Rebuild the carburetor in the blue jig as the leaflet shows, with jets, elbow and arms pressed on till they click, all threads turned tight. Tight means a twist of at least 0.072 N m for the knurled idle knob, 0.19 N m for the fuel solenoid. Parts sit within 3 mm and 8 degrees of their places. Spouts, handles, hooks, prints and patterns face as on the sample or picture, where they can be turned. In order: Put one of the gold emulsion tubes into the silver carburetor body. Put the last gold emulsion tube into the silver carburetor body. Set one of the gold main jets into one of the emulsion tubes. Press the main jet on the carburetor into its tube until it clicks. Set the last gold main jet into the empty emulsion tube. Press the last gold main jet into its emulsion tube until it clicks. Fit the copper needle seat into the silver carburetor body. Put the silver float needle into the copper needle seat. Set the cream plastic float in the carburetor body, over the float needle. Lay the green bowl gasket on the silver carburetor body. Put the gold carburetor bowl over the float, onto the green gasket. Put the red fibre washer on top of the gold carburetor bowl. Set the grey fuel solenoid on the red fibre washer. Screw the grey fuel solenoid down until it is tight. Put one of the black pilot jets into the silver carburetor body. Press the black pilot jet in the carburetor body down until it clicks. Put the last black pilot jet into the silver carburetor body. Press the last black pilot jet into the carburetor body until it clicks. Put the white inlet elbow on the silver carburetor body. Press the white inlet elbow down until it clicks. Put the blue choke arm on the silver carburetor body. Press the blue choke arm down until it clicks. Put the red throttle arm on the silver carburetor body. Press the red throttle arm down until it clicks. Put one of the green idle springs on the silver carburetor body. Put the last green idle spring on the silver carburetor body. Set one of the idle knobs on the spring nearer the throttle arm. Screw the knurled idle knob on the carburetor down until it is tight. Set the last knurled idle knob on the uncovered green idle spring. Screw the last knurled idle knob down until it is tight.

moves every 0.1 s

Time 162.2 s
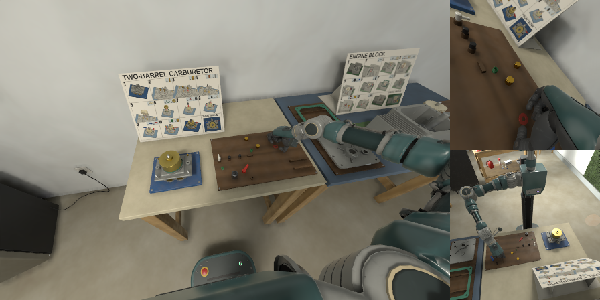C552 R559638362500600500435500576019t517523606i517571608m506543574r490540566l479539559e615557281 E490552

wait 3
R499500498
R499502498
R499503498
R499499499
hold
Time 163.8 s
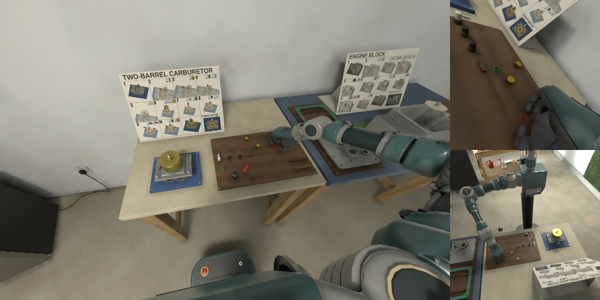C552 R559639362500600500435500576013t517527606i518566608m506543574r490540566l479539559e615557281 E490552

Rt500502500i500495500
Ri500495500
Rt500502500i501495500
Rt500503500i501495500
Rt500501500i500499500
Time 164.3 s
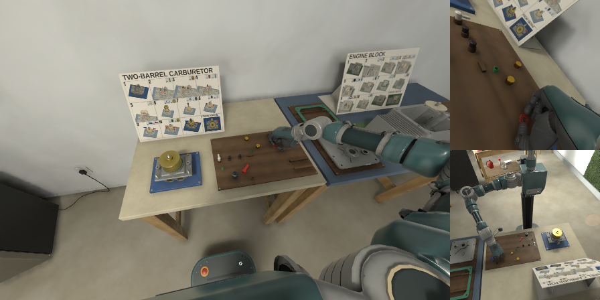C552 R559639362500600500435500576007t518529607i518561608m506543574r490540566l479539559e615557281 E490552

Rt500502499i500498499m500500499l500500499
Rt500503498i500496498m500500497r500500497l500500497
hold
Rt500504498i501495498m500500497r500500497l501500497
Rm500500497r500500497l501501498
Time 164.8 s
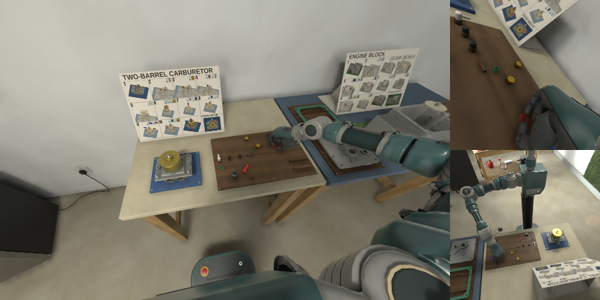C552 R559639362500600500435500576007t518530607i518561608m506543571r490540563l479539556e615557281 E490552

Rm500500497l501501498
Rm500500497r500500497l500501498
R498497499
R497492498m500500497r500501498l500501498
R489485496
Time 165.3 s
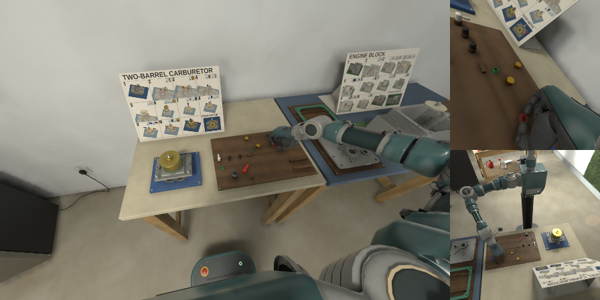C552 R559638362500600500435500576007t518530607i518561609m506543567r490540559l479540553e615557280 E490552

R479481492
R467480489m500501499r500501499
R456481486
R450482484
R449484483
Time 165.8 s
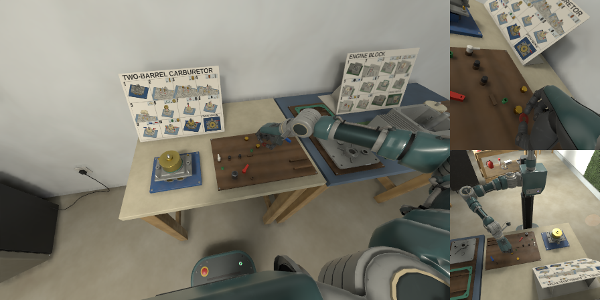C552 R541628356500600500435500576007t518531607i518561609m506544565r490542558l479541552e614556283 E490552

R448484483e487498521
R448484483e483496525
R448484483
R449485483
R449484483
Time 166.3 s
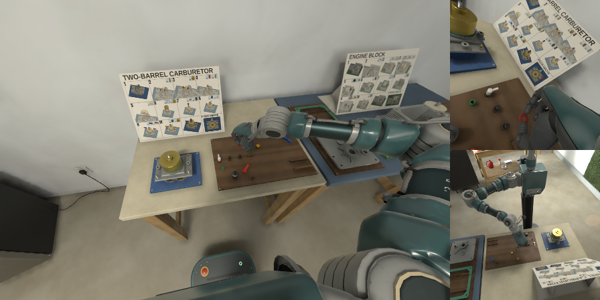C552 R514620347500600500435500576007t518531607i518561609m506544565r490542558l479541552e605555297 E490552

R449484482e471496530
R448484482
R448484483
R449484483
R449484483
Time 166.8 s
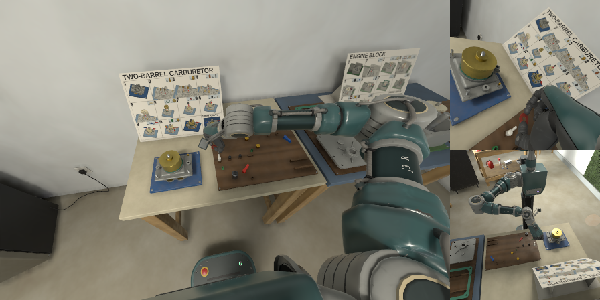C552 R488611339500600500435500576007t518531607i518561609m506544565r490542558l479541552e586553313 E490552

R449484483e455493525
R449484482e452491522
R449485482501500501500e450491517
R449487482
R456493485
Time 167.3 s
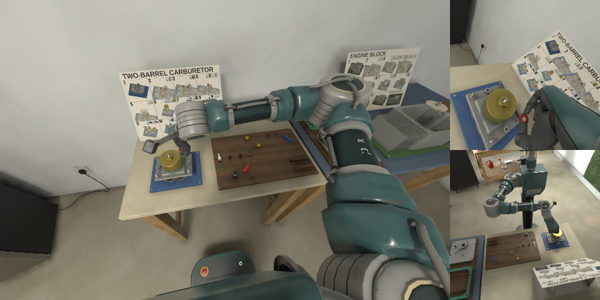C552 R461602330500600501435499576007t518531607i518561609m506544565r490542558l479541552e559548324 E490552

R464500488
R478508492
R491511496
R498509499500500500500
R500505500
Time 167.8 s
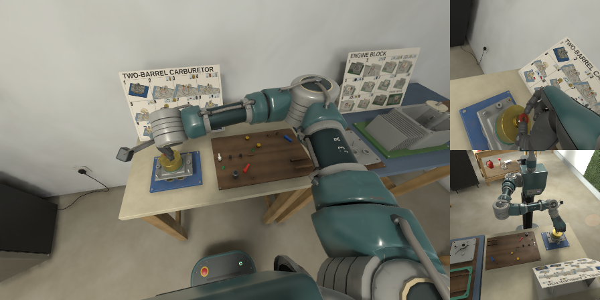C552 R451605327500600501435499576007t518531607i518561609m506544565r490542558l479541552e548551325 E490552

hold
hold
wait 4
R500501499
hold
R499500498
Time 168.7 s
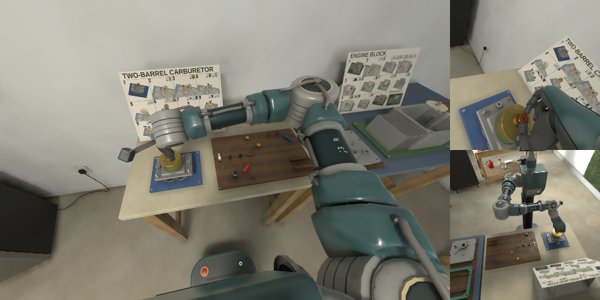C552 R451606327500600501435499576007t518531607i518561609m506544565r490542558l479541552e549551325 E490552

hold
hold
R499501500
R500502501
R500502501
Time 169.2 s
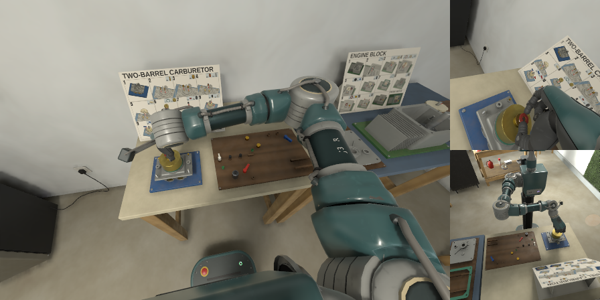C552 R451606327500600501435499576007t518531607i518561609m506544565r490542558l479541552e549551325 E490552

R499502501
R499502500
R499502499
R500502499
R500502499
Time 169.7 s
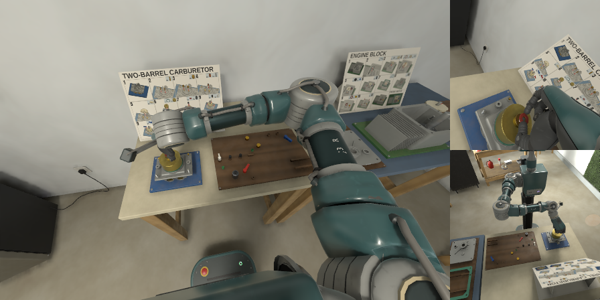C552 R451608328500600501435499576007t518531607i518561609m506544565r490542558l479541552e549552325 E490552

R499502499
R499503499
R499503499
R499503499
R499502499
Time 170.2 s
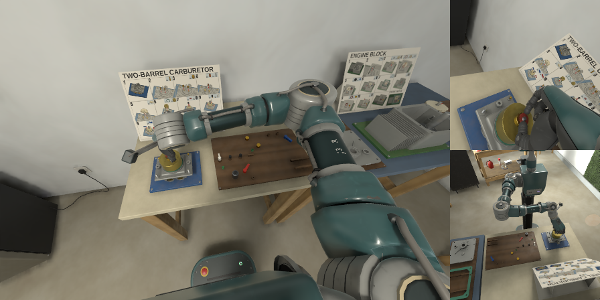C552 R451609328500600501435499576007t518531607i518561609m506544565r490542558l479541552e549553325 E490552

hold
hold
Rt500502499
Rt500501499i500498499
Rt500499500i500501500
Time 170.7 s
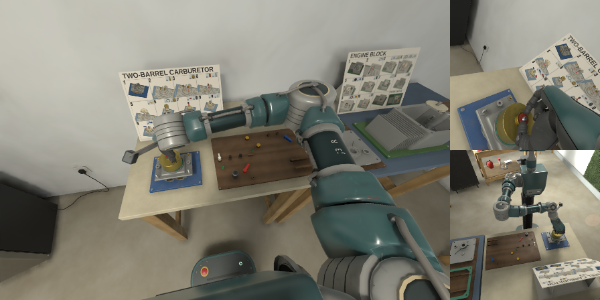C552 R451609328500600501435499576007t518530607i518561609m506544565r490542558l479541552e549553325 E490552

hold
Rt500497500i500502500
Rt499494500i499507499m500499503r500500502l500499502
R500501498i499508499m500500506r500500504l501498503
Rm500499507r500499503l500499505
